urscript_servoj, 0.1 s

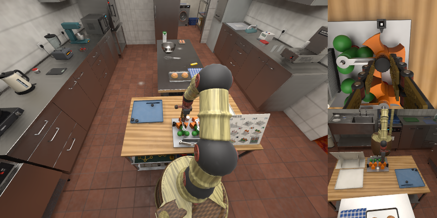R joints 28 11 39 98 0 32 85, 474 -235 964, 0 0 -100, 92 -39 0, 30. Torso joints 306. Base. Camera 46 156 1792, 57 -26 -78, -42 -91 0
servoj([0.4871, 0.1927, 0.6735, 1.7079, -0.0028, 0.5630, 1.4847])
rq_move(197)
set_torso([0.306])
set_base([0.000, 0.000, 0.0000])

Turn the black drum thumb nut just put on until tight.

servoj([0.4863, 0.1936, 0.6744, 1.7074, -0.0021, 0.5642, 1.9899])
rq_move(255)
set_base([0.000, 0.000, 0.0003])
